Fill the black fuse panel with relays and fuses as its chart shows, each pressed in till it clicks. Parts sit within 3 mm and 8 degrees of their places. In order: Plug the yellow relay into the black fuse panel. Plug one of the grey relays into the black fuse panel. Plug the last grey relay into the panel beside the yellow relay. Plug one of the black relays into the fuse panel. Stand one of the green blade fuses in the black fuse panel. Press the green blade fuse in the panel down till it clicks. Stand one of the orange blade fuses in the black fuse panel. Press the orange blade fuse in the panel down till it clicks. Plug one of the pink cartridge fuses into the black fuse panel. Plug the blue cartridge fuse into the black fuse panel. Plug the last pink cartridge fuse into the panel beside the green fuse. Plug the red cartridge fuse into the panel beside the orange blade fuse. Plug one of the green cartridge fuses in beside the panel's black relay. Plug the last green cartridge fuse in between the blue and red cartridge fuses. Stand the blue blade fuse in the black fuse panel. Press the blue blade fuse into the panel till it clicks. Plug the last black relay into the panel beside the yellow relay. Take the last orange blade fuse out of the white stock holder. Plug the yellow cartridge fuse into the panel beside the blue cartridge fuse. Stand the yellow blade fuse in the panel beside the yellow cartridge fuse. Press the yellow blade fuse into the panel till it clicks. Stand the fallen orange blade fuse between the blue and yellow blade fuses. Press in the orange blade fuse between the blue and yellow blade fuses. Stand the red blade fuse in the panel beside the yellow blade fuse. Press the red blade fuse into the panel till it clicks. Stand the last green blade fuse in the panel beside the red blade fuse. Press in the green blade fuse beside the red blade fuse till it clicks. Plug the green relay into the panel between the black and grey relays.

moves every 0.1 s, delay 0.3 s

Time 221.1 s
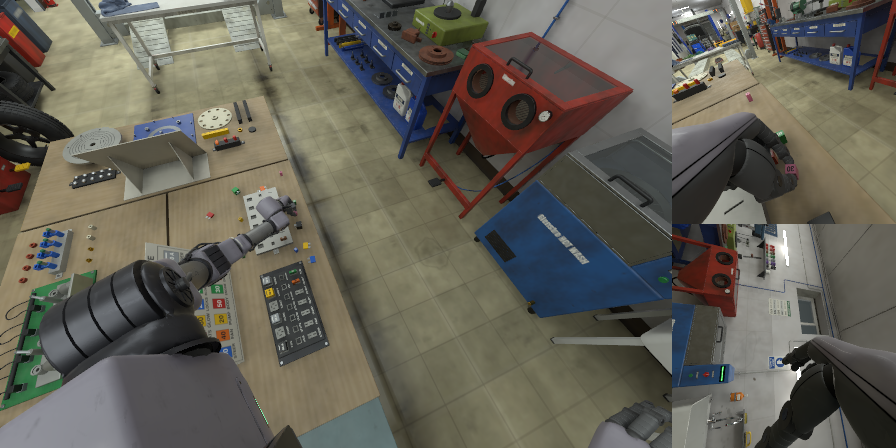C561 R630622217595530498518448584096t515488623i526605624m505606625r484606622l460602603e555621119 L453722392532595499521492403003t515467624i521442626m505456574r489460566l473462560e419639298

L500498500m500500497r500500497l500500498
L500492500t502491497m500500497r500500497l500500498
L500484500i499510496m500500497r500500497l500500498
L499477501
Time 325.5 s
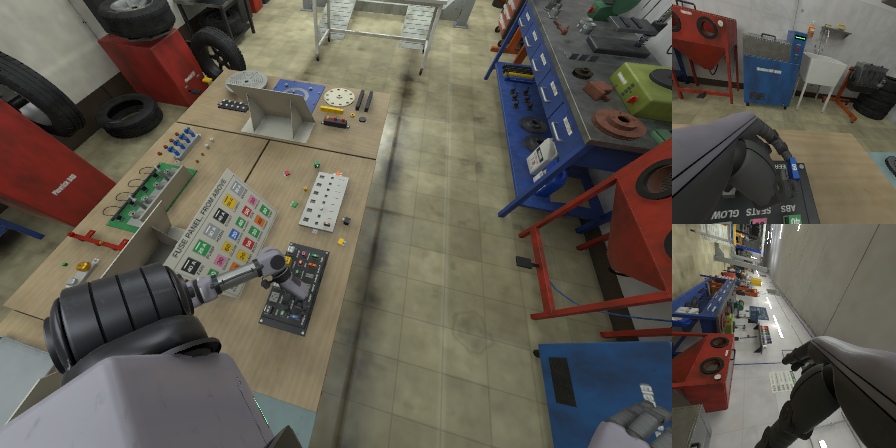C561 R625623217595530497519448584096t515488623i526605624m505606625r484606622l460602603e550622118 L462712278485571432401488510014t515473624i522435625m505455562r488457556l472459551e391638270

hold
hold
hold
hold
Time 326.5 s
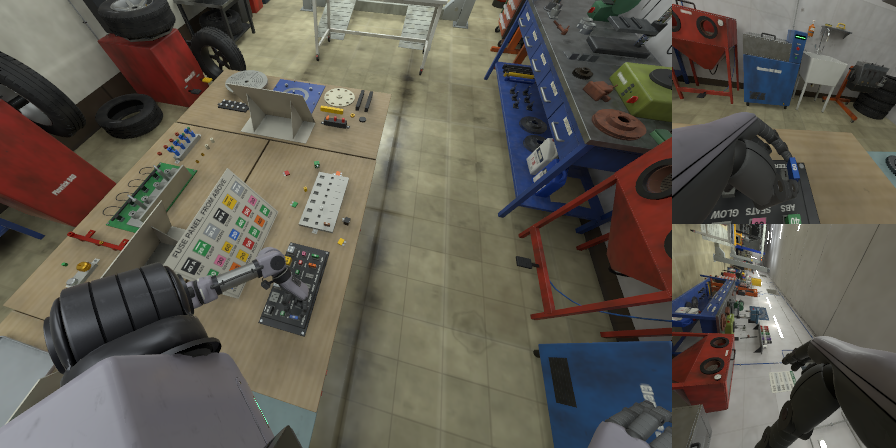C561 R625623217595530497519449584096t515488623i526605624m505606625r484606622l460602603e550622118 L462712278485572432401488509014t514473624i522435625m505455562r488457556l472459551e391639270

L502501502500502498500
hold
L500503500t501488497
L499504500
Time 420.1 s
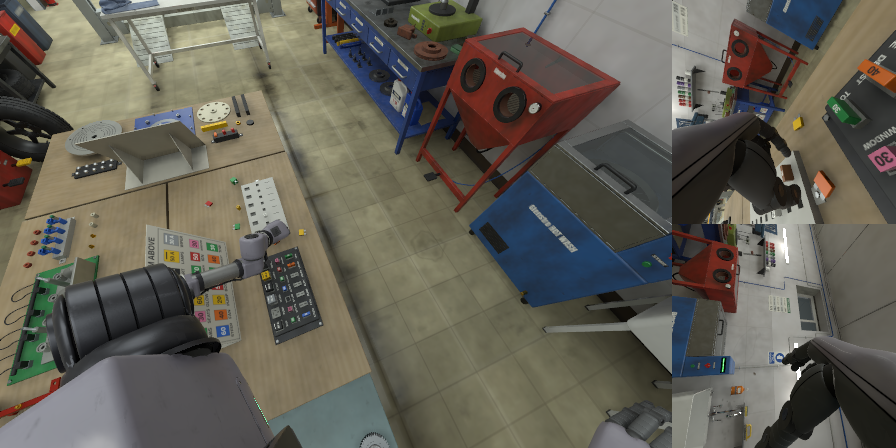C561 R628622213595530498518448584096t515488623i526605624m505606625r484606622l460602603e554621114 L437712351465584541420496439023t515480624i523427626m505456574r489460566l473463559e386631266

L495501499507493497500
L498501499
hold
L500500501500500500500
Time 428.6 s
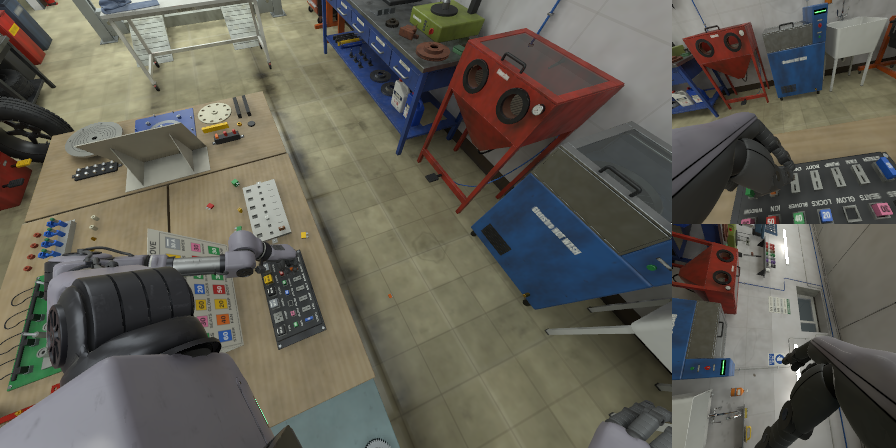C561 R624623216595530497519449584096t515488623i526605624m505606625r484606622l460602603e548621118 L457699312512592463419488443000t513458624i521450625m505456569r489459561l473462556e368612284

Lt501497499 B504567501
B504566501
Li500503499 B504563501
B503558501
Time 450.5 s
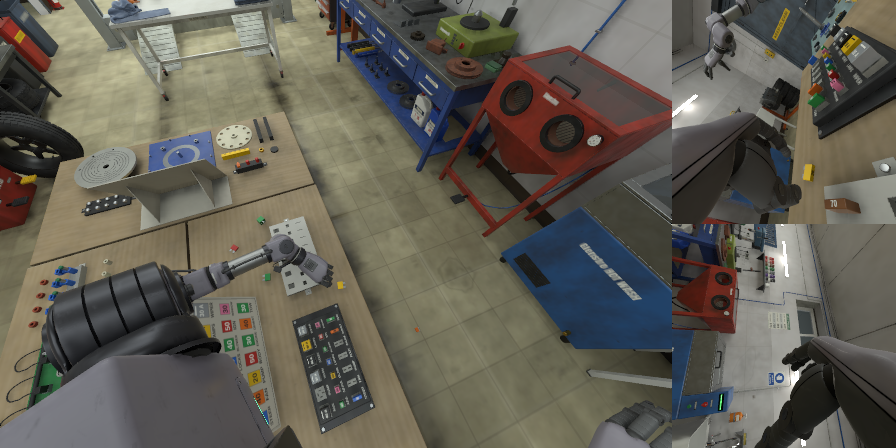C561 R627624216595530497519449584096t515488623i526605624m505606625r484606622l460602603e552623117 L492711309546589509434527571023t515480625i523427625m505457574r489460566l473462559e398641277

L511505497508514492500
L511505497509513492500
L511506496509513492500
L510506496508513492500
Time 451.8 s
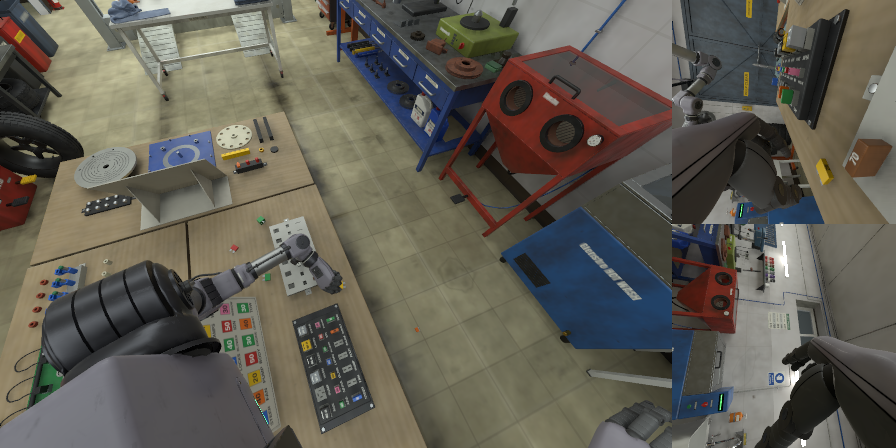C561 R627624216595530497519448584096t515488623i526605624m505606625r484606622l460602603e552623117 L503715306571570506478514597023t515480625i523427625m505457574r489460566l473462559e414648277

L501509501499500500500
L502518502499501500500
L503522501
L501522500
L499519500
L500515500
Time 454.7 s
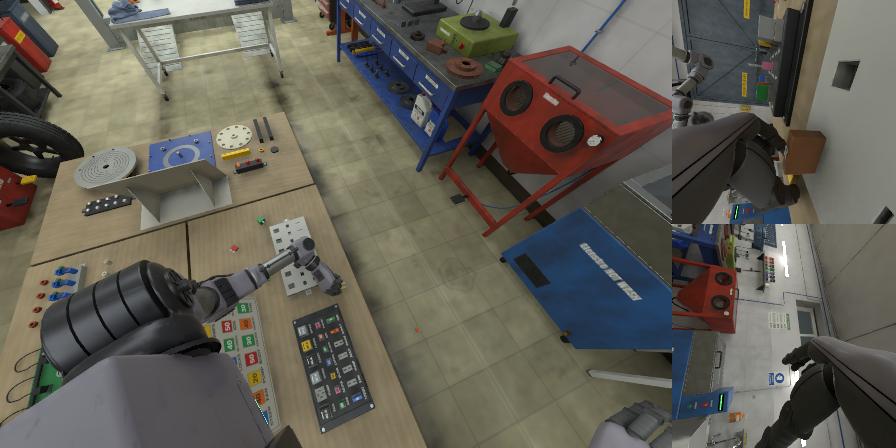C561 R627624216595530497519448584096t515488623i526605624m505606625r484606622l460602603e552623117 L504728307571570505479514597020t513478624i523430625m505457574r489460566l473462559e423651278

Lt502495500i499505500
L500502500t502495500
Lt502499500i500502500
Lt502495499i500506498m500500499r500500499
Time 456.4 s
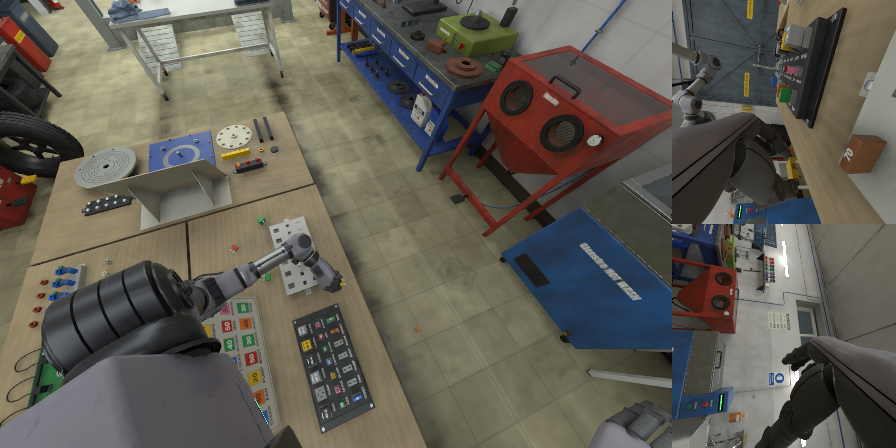C561 R627624216595530497519448584096t515488623i526605624m505606625r484606622l460602603e552623117 L504714307570571505479514597013t514473624i522433626m505456565r488458558l473462553e416649278

Lt502495499i500505499
Lm500500501r500500501l500500501
B500499501
Lm500500502 B501494507
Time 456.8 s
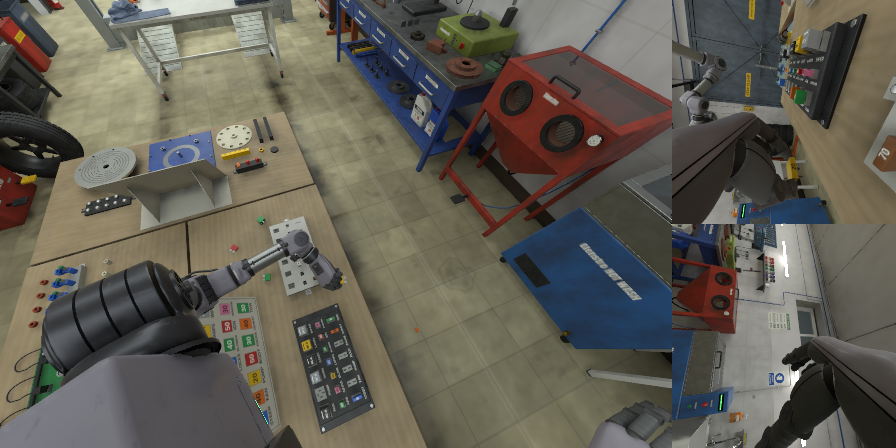C561 R627624216595530497519448584096t515488623i526605624m505606625r484606622l460602603e552623117 L504708307571571505479515597013t513472624i522434626m505456565r488458558l472461552e411647279

B502485518
B504474532
B507463546
B509454557
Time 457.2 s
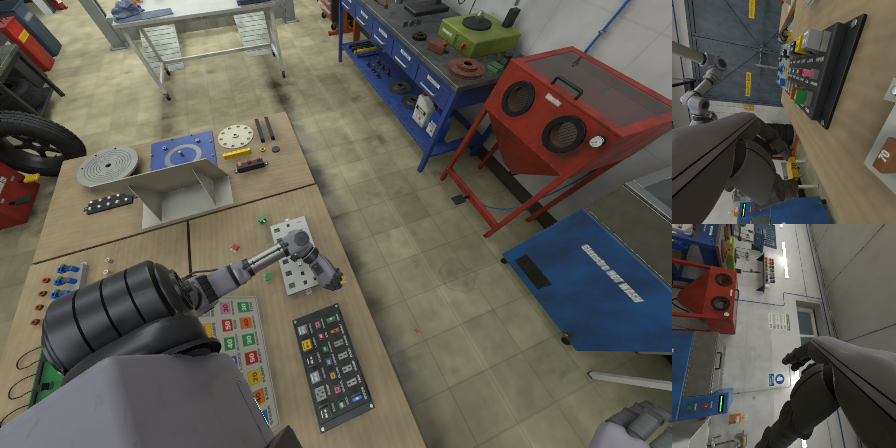C561 R627624216595530497519448584096t515488623i526605624m505606625r484606622l460602603e552623117 L504708307571571505479515597013t514473624i522433626m505456566r488458559l472461553e411647279

B511446566
B512442571
L500500500 B513438577
Lt500495499 B514437578
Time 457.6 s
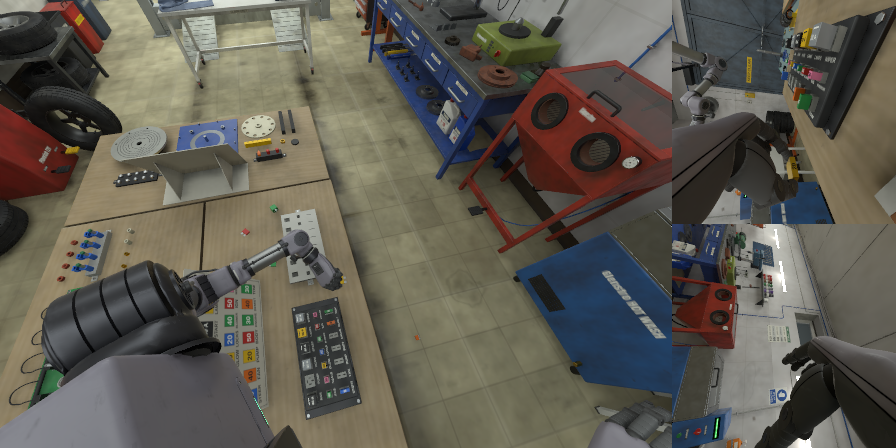C561 R628623216595530498518448584096t515488623i526605624m505606625r484606622l460602603e551622116 L504707305571570506478515596013t514473624i522433626m505456567r488458559l472461553e411646279

B514438577
B513441574
B512445570
B510452560
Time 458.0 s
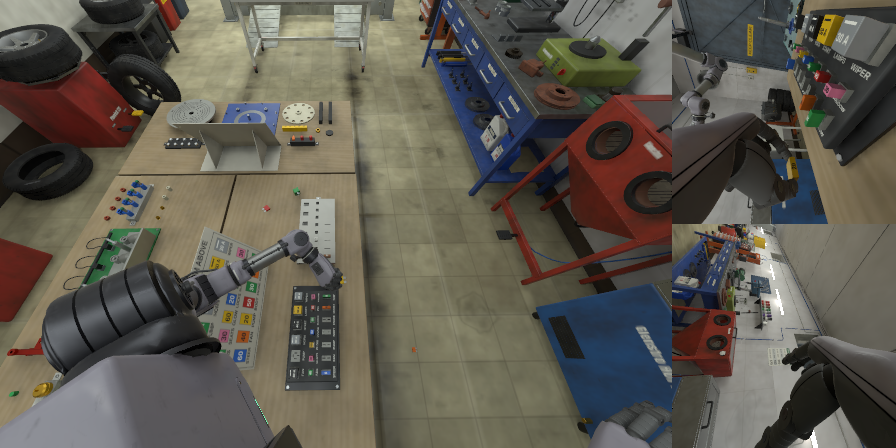C561 R628624217595530500517449584096t515488623i526605624m505606625r484606622l460602603e551623117 L502708305571571506476515596013t514473624i522433626m505456567r488458559l472461553e410647278

B508459550
B506469539
B504479526
B501490513
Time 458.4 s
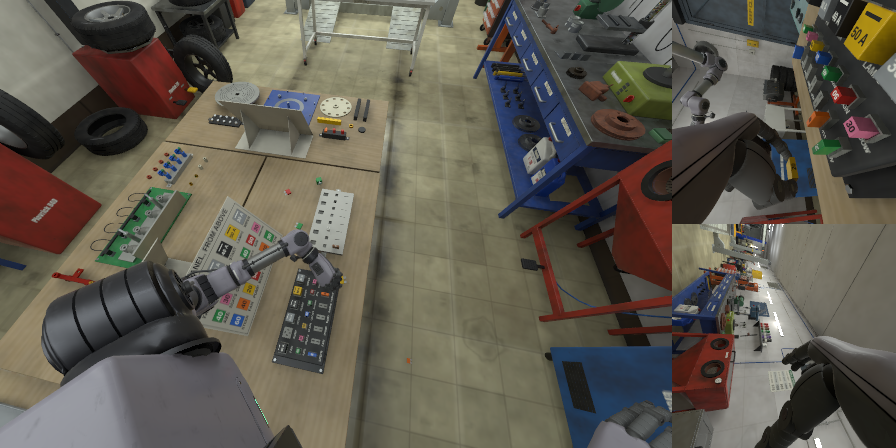C561 R628624218595530499517449584096t515488623i526605624m505606625r484606622l460602603e552624118 L502708306571570506476515596013t513473624i522433626m505456567r488458559l472461553e409647278

hold
hold
hold
hold
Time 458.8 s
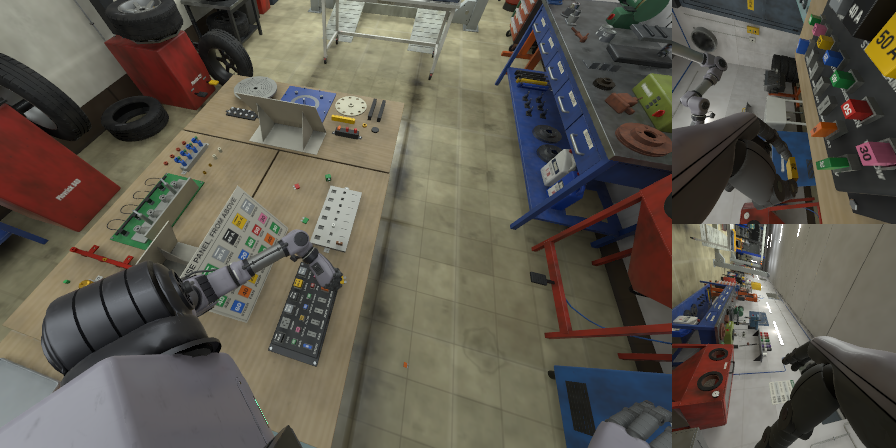C561 R628624214595530497519449584096t515488623i526605624m505606625r484606622l460602603e552623116 L504708305571570505479515597013t513473624i522433626m505456567r488458559l472461553e411647277

hold
hold
L500498497497498503500t501493499i499507498r500501501
L499497494495496506500t501489498i499512497m500500499r500500499
L498495491492494508500t502488497m500500498l500500499
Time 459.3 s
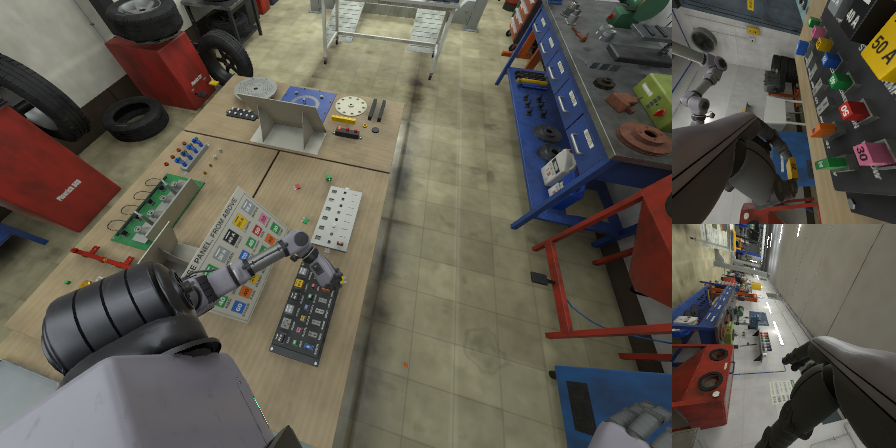C561 R627624216595530498518449584096t515488623i526605624m505606625r484606622l460602603e552623117 L503708306571571505478515596013t513473624i522433626m505456567r488458559l472461553e410647278

L497495489490492510500t502488497m500500497r500499498l500499498
L497494489489491511500t503488497m500499498r500499498
L497494488489491512500i499512496m500499498
L496494488489492512500
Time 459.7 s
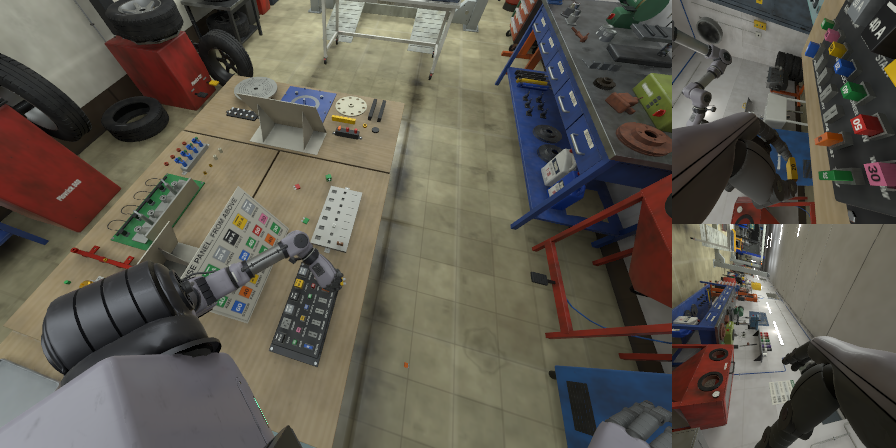C561 R627624216595530498518449584096t515488623i526605624m505606625r484606622l460602603e552623117 L502707305566575504474518595012t512472624i522434626m505456566r488458558l472461553e409647277

L495495488488491512500
L495495489489491511500
L495496489489491512500
L495496490489491512500
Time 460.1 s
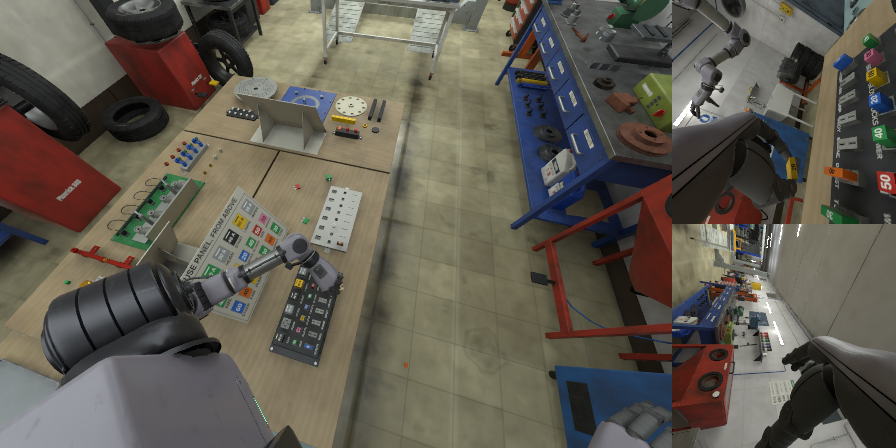C561 R627624216595530498518448584096t515488623i526605624m505606625r484606622l460602603e552623117 L500705300553585499458527587013t512472624i522434626m505455563r488457556l472460551e408647273

L494496490490491512500
L493497490490491512500
L494498490490491512500
L494498491489491512500
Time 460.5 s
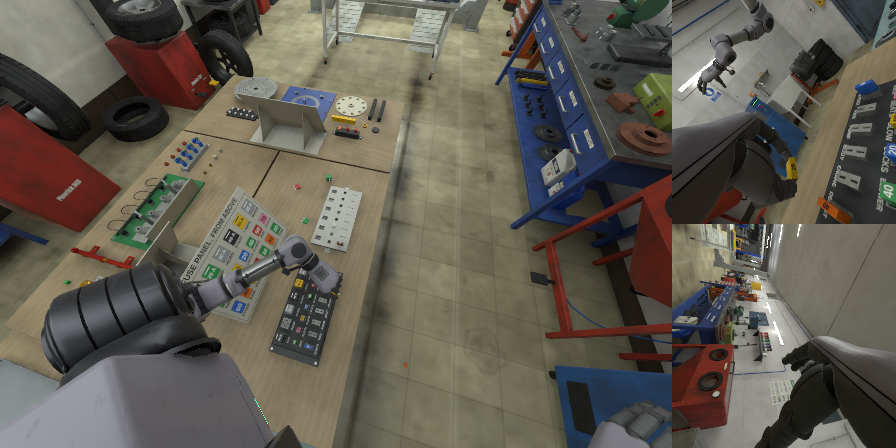C561 R627624216595530498518449584096t515488623i526605624m505606625r484606622l460602603e552623117 L497703294537592489440532574013t512472624i522434625m505455563r488457556l472460551e407647271

L494498491490491512500
L493498491490491512500
L493498490490491512500
L493499490489491513500
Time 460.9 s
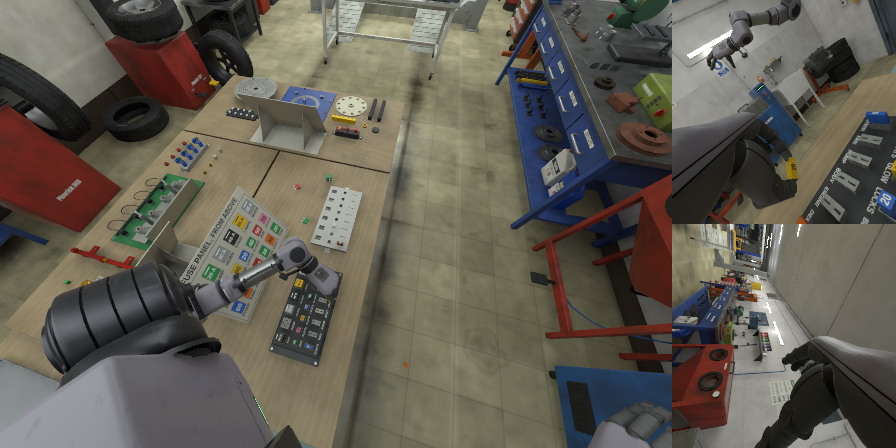C561 R627624216595530498518449584096t515488623i526605624m505606625r484606622l460602603e552623117 L494702289522595479426530560013t512472624i522434625m505455563r488457556l472460551e406647268

L494499491490491513500
L494499491490491513500
L493499490490491512500
L493500490490491513500
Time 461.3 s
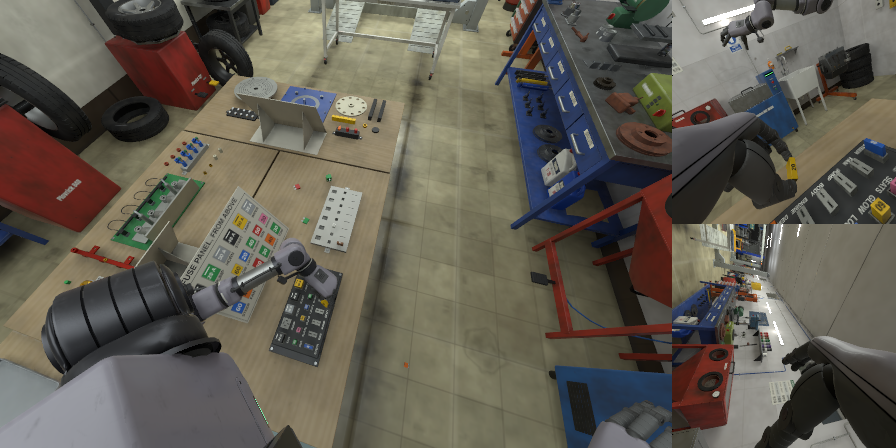C561 R627624216595530498518448584096t515488623i526605624m505606625r484606622l460602603e552623117 L490702285508594467414524545013t512472624i522434625m505455563r488457556l472460551e405647266

L493501491490491513500
L494502491490491513500
L493503491490491513500
L493505491491491513500
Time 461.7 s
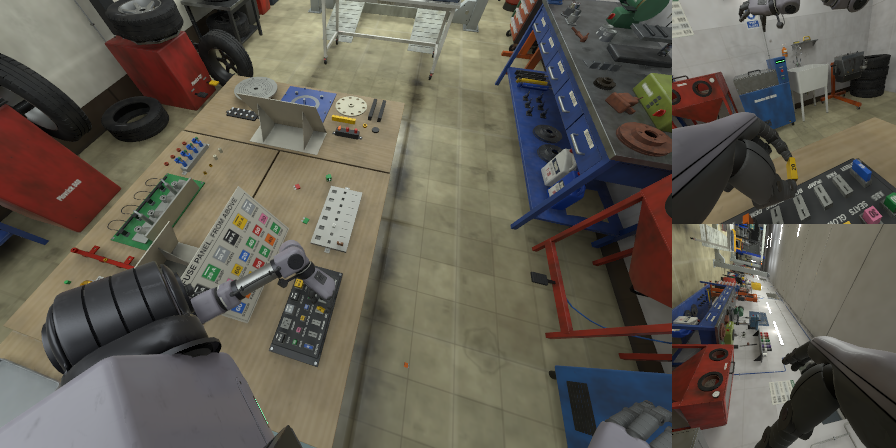C561 R627624216595530498518448584096t515488623i526605624m505606625r484606622l460602603e552623117 L487701280497588454405512530013t512472624i522434625m505455563r488457556l472460551e405647263

L493507491491491512500t504488497l500500499
L494511492492492511500
L496515494493494509500
L498517496496496506500
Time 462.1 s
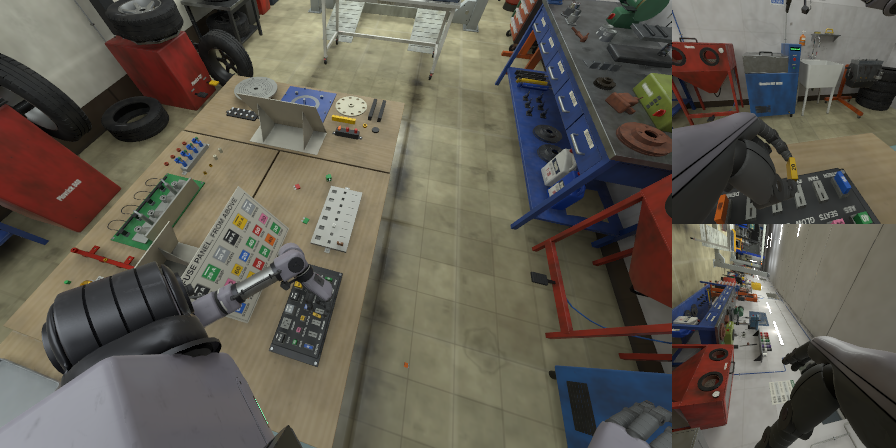C561 R627624216595530498518448584096t515488623i526605624m505606625r484606622l460602603e552623117 L484702276488579440401497516013t512472624i522434625m505455563r488457556l472460551e405647261

L499517499
L500514500500500500500
L500511500
L500506500
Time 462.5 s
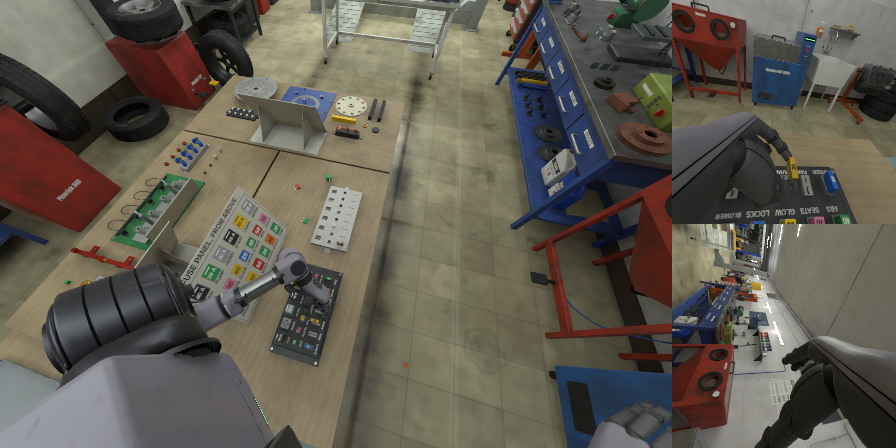C561 R627624216595530498518449584096t515488623i526605624m505606625r484606622l460602603e552623117 L482707273484571431401486508013t513472624i522434625m505455563r488457556l472460550e408648259

hold
hold
hold
hold
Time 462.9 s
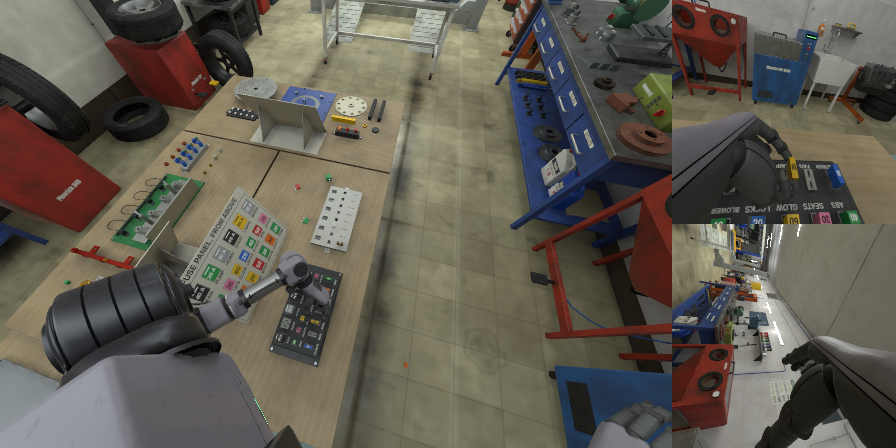C561 R627624216595530498518449584096t515488623i526605624m505606625r484606622l460602603e552623117 L482712273484571431401486508013t513472624i522434625m505455563r488457556l472460550e410649258

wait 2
L501501501
L501502502500501499500
L501503501
L500505500
L499506499
L499506499
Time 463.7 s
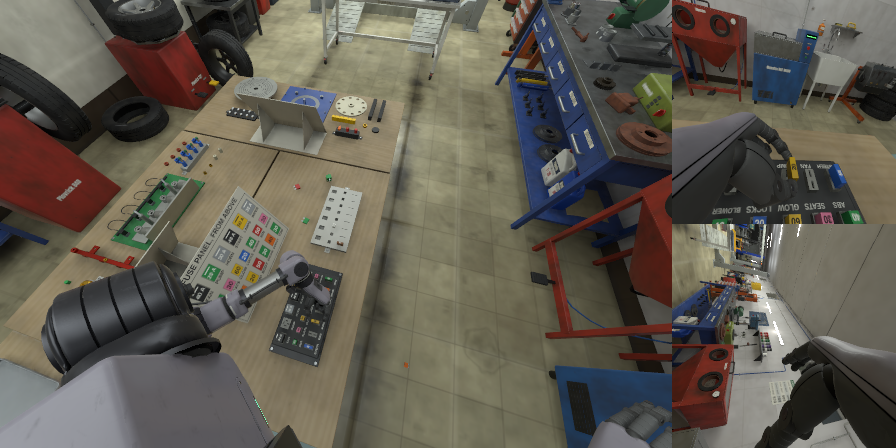C561 R627624216595530498518449584096t515488623i526605624m505606625r484606622l460602603e552623117 L482713273484571431401486508013t513472624i522434625m505455563r488457556l472460550e410649259

L499504499
L499503499t502486496i499513496
L499503499t502484495i499515495
Lt503481495i499518494
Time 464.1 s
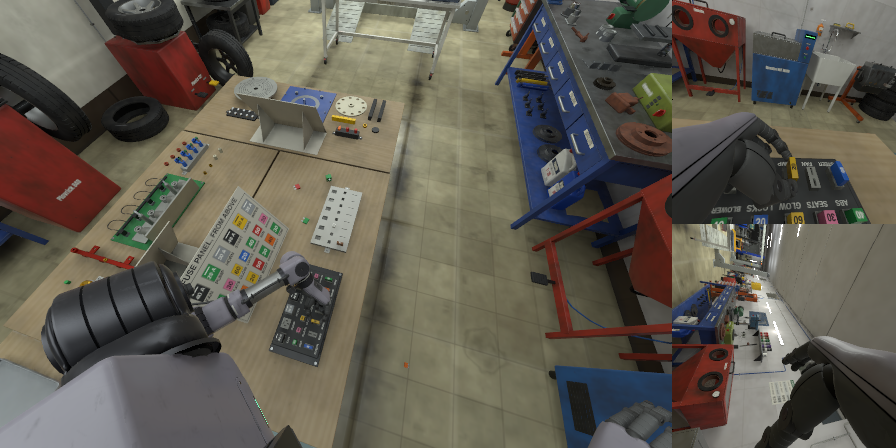C561 R627624216595530498518448584096t515488623i526605624m505606625r484606622l460602603e552623117 L482715273484571431401487509013t513472624i522434625m505455563r488457556l472460550e411650259

Lt503479494i498520493
Lt504477493i498523492
Lt505473490i498526489
L499502498t505472490i498527489
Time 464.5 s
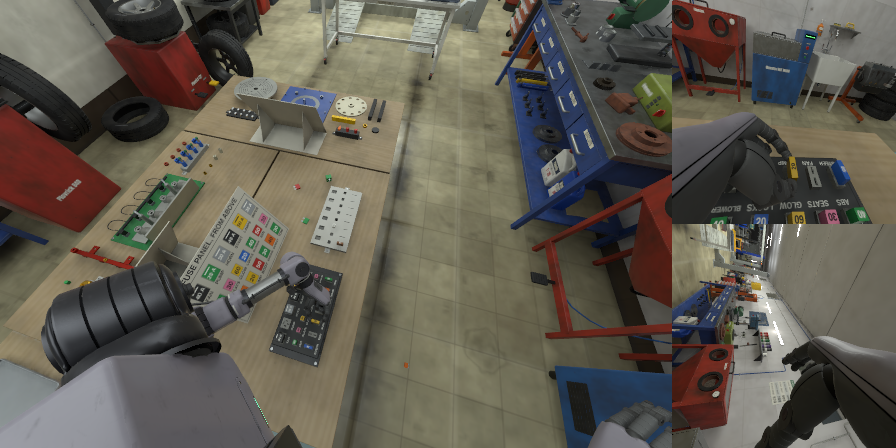C561 R627624216595530498518448584096t515488623i526605624m505606625r484606622l460602603e552623117 L482715273484571431401487509012t513472624i522434625m505455563r488457556l472460550e411650258

L499503497
L499504497
L499505498
L499505498
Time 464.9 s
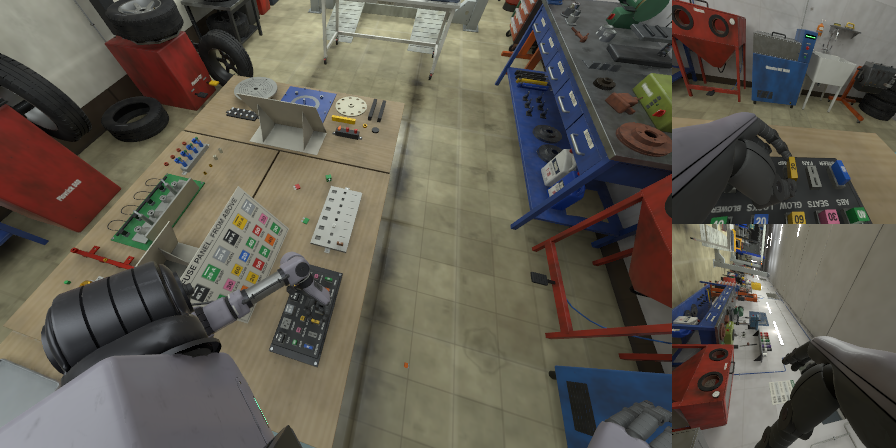C561 R627624216595530498518448584096t515488623i526605624m505606625r484606622l460602603e552623117 L482715273484571431401487509012t512471624i522435625m505455563r488457556l472460550e411650258

L499505498t504478493i498520492
L499504498t501492498i499507498
L499503498t499500500i500499500
L499502498t500501500
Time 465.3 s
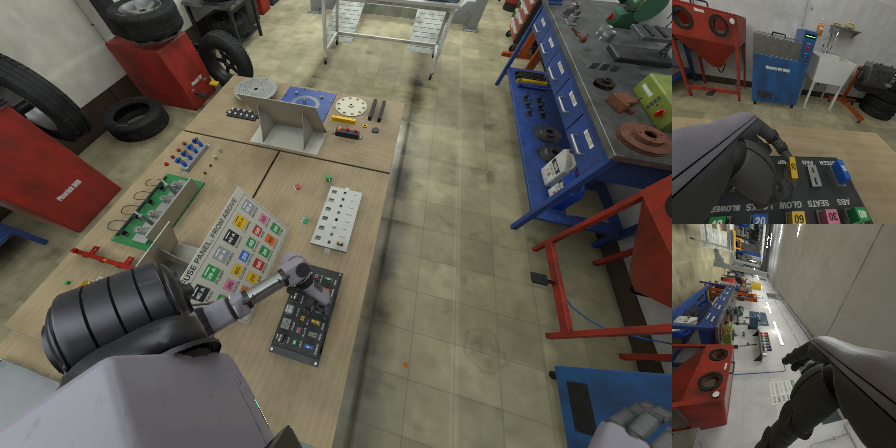C561 R627624216595530498518448584096t515488623i526605624m505606625r484606622l460602603e552623117 L482716273484571431401487509012t512472624i522435625m505455563r488457556l472460550e412650258

L500500499
Lt500501500i500500499
L501497501501500500500t500503500i500498500
L500492499507500498500t501506500i500495500m500501503r500501503l500501502
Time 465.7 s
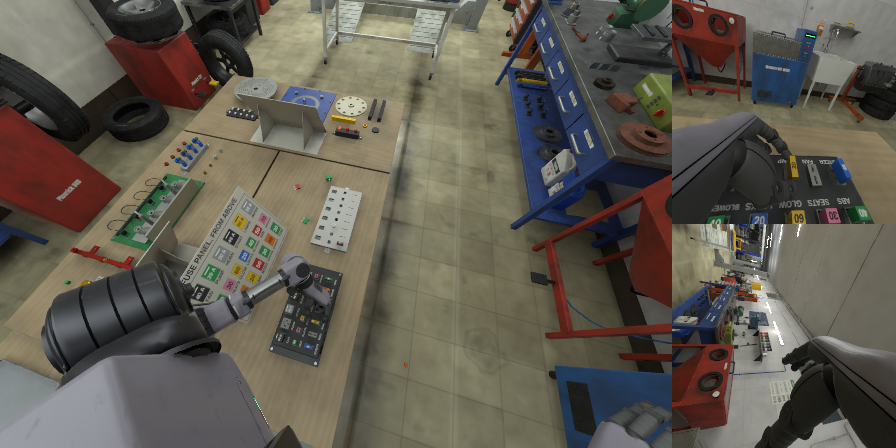C561 R627624216595530498518449584096t515488623i526605624m505606625r484606622l460602603e552623117 L482717273484571431401487509014t512473624i522433625m505455563r488457556l472460550e412650258

L500487498514500496500t502504500m500501506r500502506l501502505
L500485496519500496500t502502500i500498500m500500506r500502507l501502506
L503485497520500496500t502500500m500500506r500501505l500502505
L507489497519500495500i500501500m500501505r500501504l500501504
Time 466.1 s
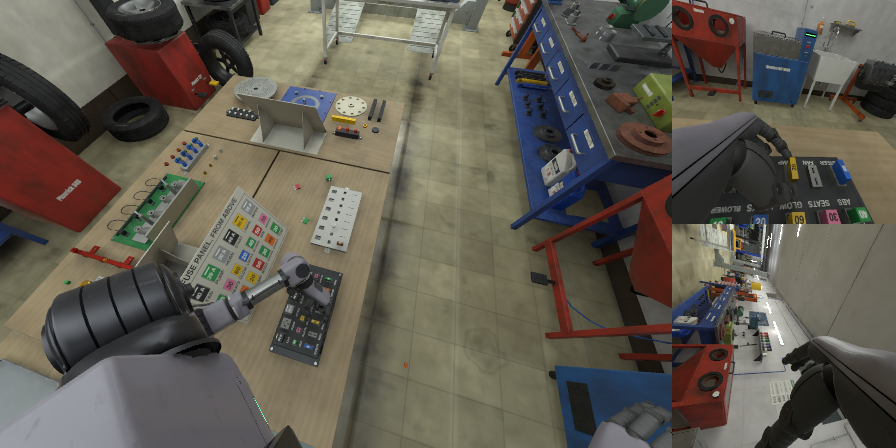C561 R627624216595530498518448584096t515488623i526605624m505606625r484606622l460602603e552623117 L482716273484572433401487509017t512476624i522431625m505455563r488457556l472460551e411650257

L511495498518500496500m500501504
L513500498512500498500
L514503498
L509504500m500500501
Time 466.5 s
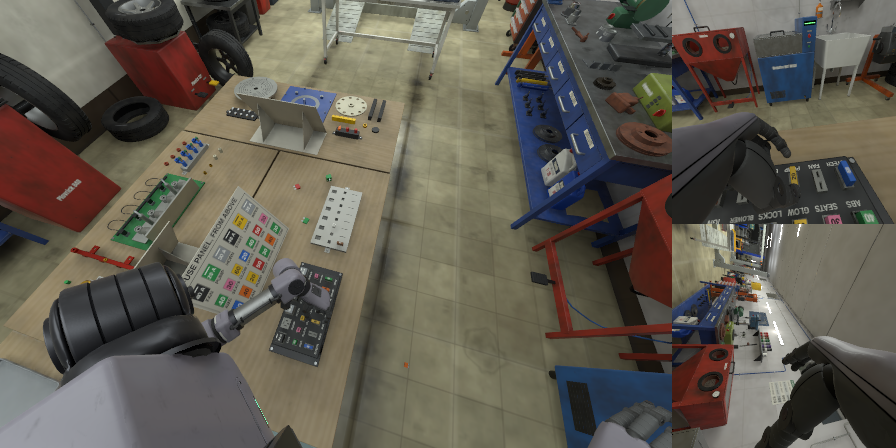C561 R627624216595530498518448584096t515488623i526605624m505606625r484606622l460602603e552623117 L484710273490590457400492505021t515479624i523429625m505456572r489460564l473463558e408647243

L503504501
L500504500
L499504499
L499503499
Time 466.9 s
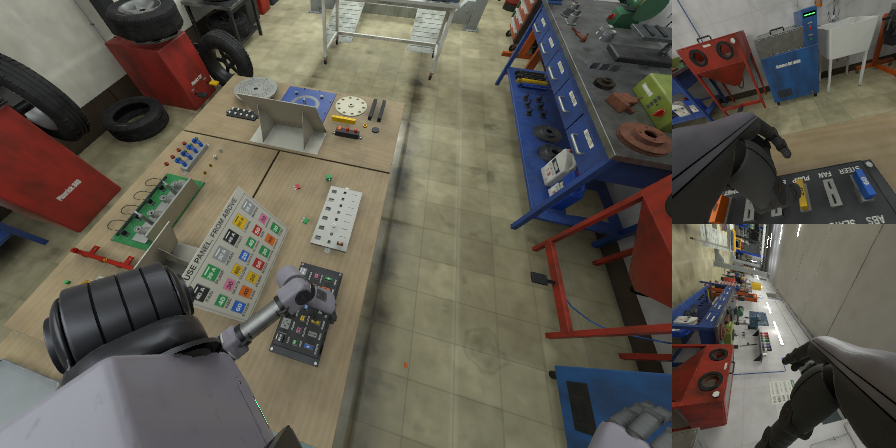C561 R627624216595530498518448584096t515488623i526605624m505606625r484606622l460602603e552623117 L489711273492594466400493504021t515479624i523429625m505457574r489460566l473463559e415648234

L499504498
Lt499499500
hold
hold
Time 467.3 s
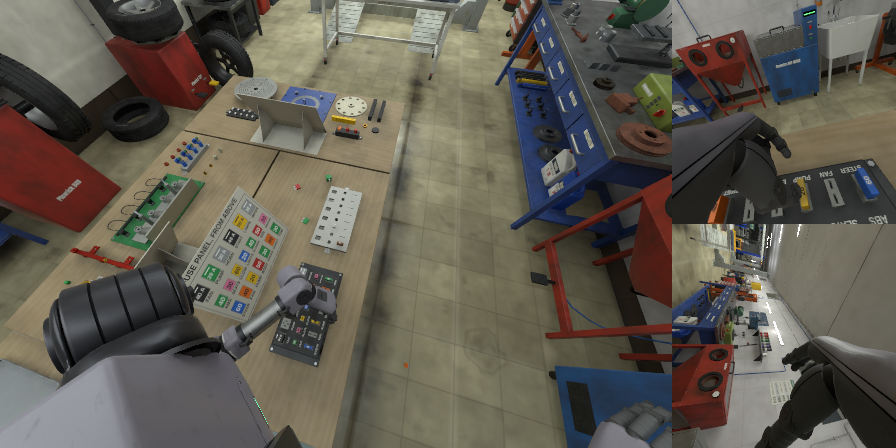C561 R627624216595530498518448584096t515488623i526605624m505606625r484606622l460602603e552623117 L489712273492594467400493504021t515479624i523429625m505457574r489460566l473463559e415648235

L499505497
hold
L499506497t498498500
L499507497
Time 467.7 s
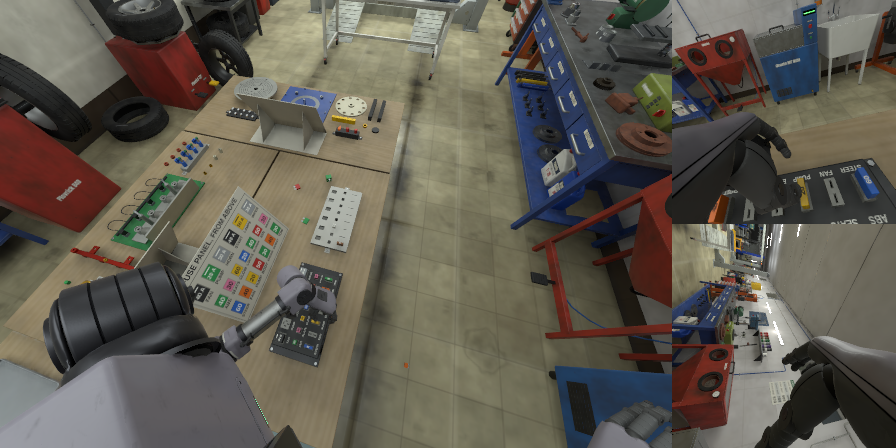C561 R627624216595530498518448584096t515488623i526605624m505606625r484606622l460602603e552623117 L489712273491594467400492504021t516479624i523429625m505457574r489460566l473463559e416648234

L499507496
L499506496
hold
L498505497t499498500
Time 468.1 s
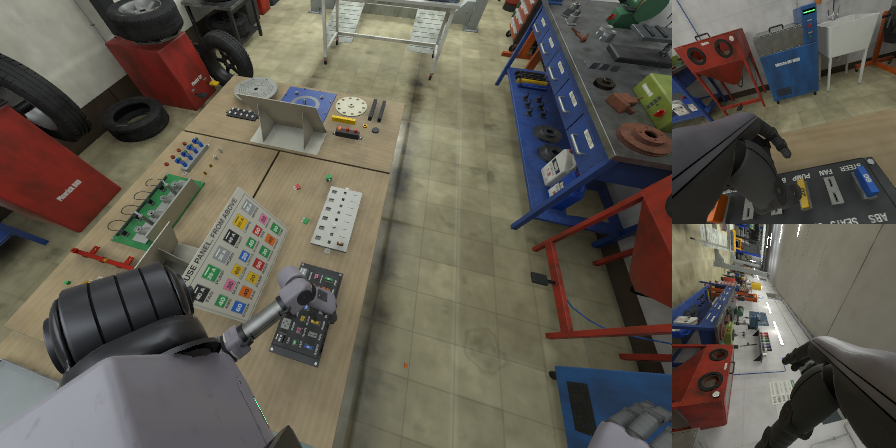C561 R627624216595530498518448584096t515488623i526605624m505606625r484606622l460602603e552623117 L489712273491594467400492504022t515480624i523429625m505457574r489460566l473463559e416648234

L498505497t499498501
L498506496t499499501
hold
hold
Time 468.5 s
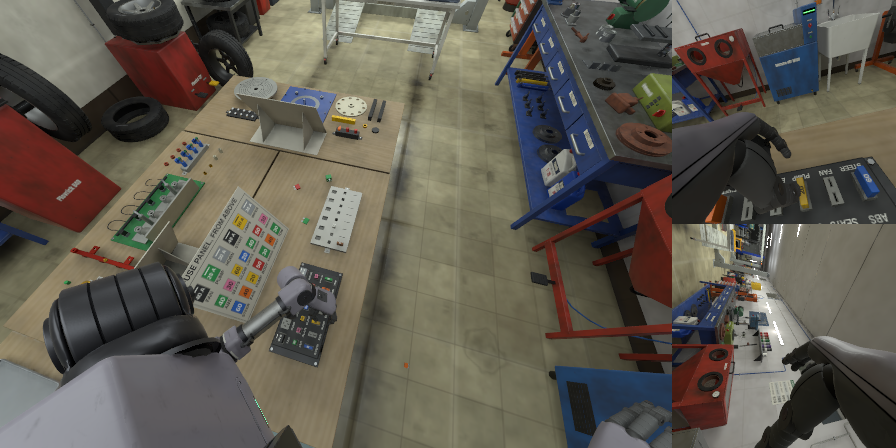C561 R627624216595530498518448584096t515488623i526605624m505606625r484606622l460602603e552623117 L489713273491594467400492504020t515477624i523429625m505457574r489460566l473463559e416648234

L499502498
L500498500t498500500
L500490501t499501500
L500482501
L500474500500500499500t501501500
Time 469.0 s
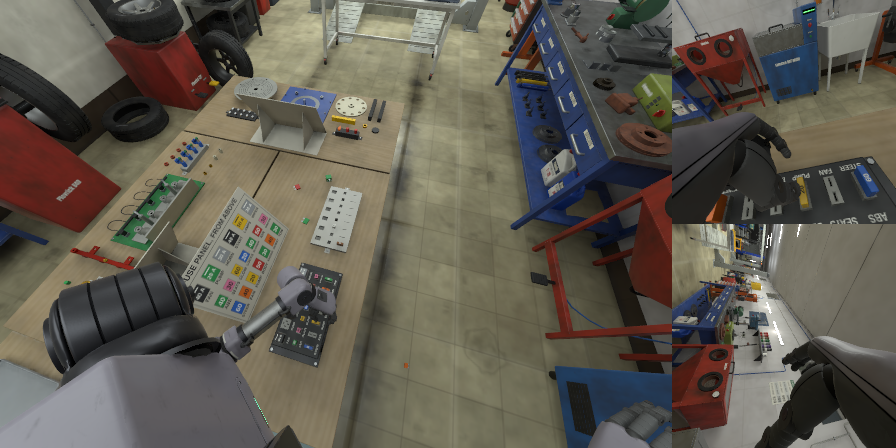C561 R627624216595530498518448584096t515488623i526605624m505606625r484606622l460602603e552623117 L488713273491594467400492505019t515476625i523429625m505457574r489460566l473463559e416648234

L500468499
L500468500
L500473500
L500484500
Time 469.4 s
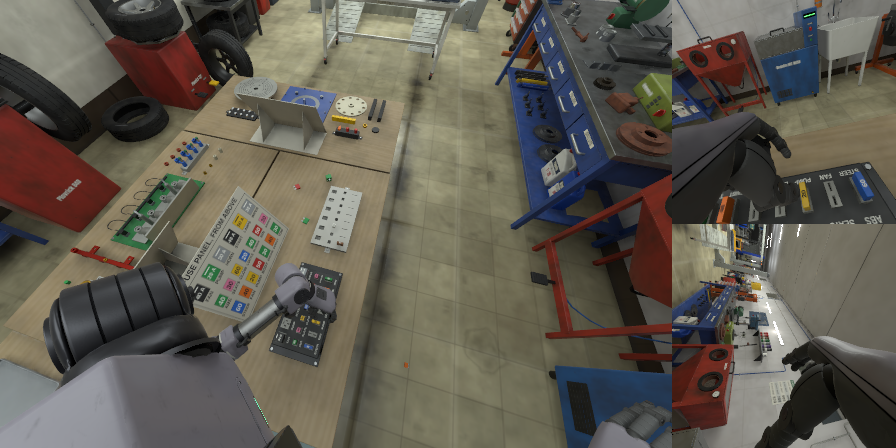C561 R627624216595530498518448584096t515488623i526605624m505606625r484606622l460602603e552623117 L488706273492594467400493504020t514477625i523429625m505457574r489460566l473463559e414648234

hold
hold
hold
B501500497
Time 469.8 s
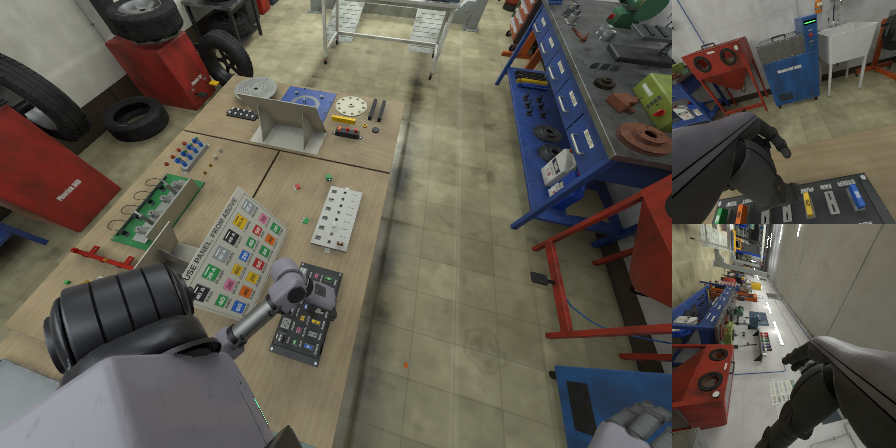C561 R627624216595530498518448584096t515488623i526605624m505606625r484606622l460602603e552623117 L488695273492594467400493504020t515478625i523429625m505457574r489460566l473463559e414647233

B504500491
B509500481
B514499470
B518498459
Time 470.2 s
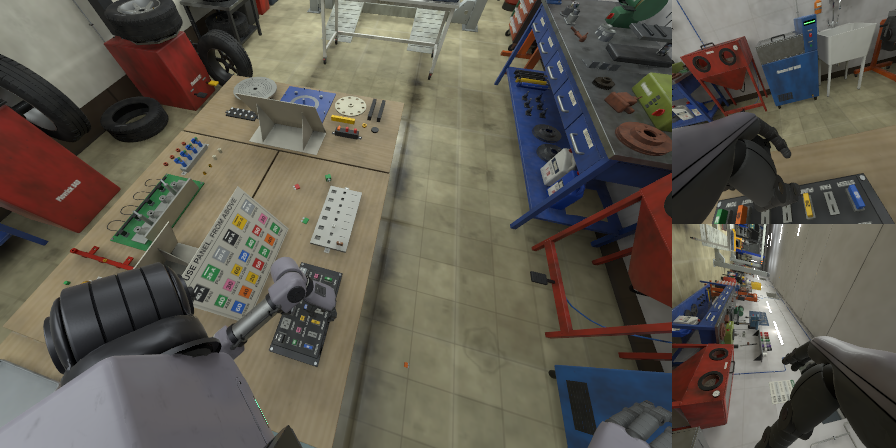C561 R628624213595530497519449584096t515488623i526605624m505606625r484606622l460602603e553623116 L490694272492594467400493505020t515478625i523429625m505457574r489460566l473463559e415647233

B522497450
B526497442
B530496436
B533496429
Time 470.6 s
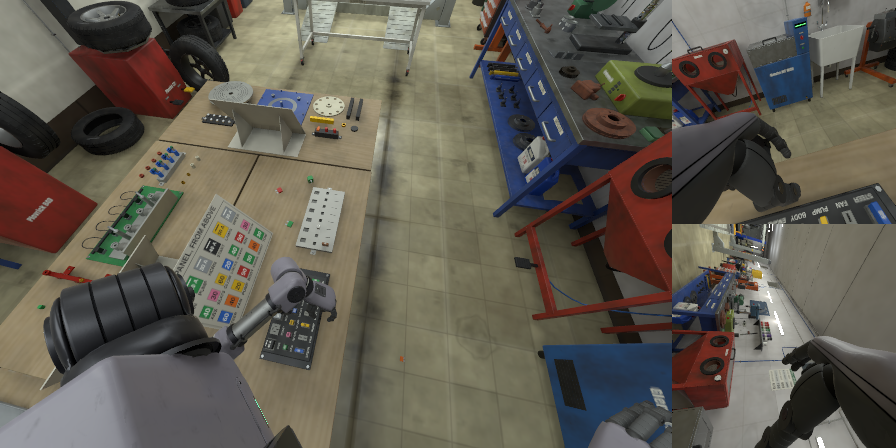C561 R629620213595530495521448583096t515488623i526605624m505606625r484606622l460602603e553619117 L492690274491594467400493507020t515478625i523429625m505457574r489460566l473463559e415643235

B534495424
B535495420
B537494417
B537494417
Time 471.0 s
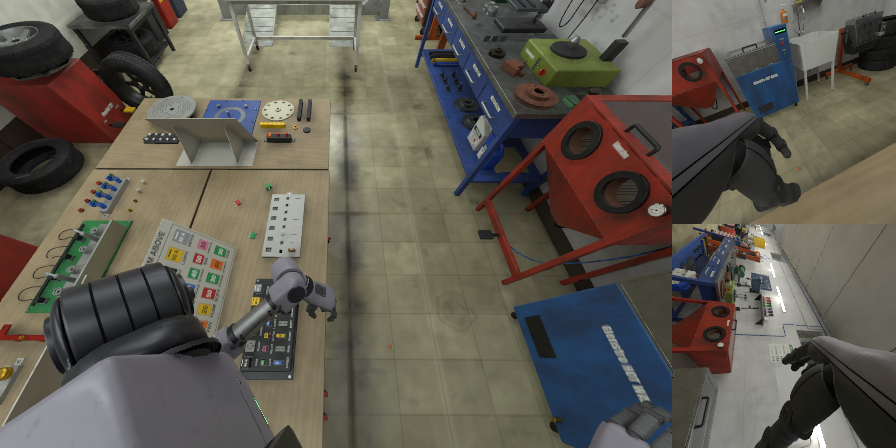C561 R628625217595530495521448583096t515488623i526605624m505606625r484606622l460602603e551623122 L492695278491594467401493508020t515478625i523429625m505457574r489460566l473463559e414648239

B537494417
B536495419
B534495424
B532496429
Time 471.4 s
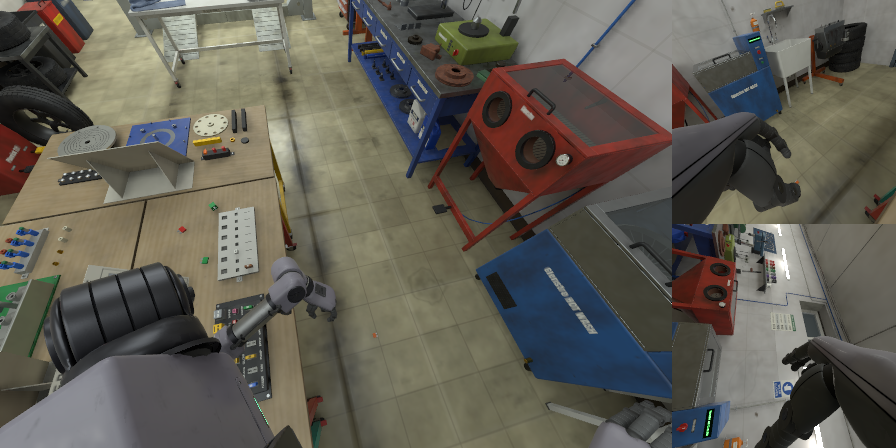C561 R630623211595530495521448583096t515488623i526605624m505606625r484606622l460602603e553622116 L493694273491594467401493508020t515478625i523429625m505457574r489460566l473463559e415647233

B530496434
B527497442
B523497448
B519498457
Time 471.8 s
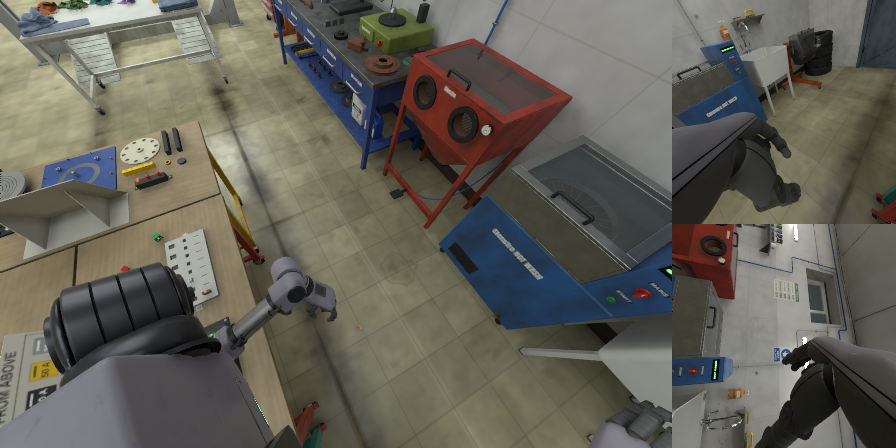C561 R629622213595530495520448583096t515488623i526605624m505606625r484606622l460602603e552621118 L492693275491594467401493508020t515478625i523429625m505457574r489460566l473463559e414645235

B515498467
B510499478
B505500489
B505500497
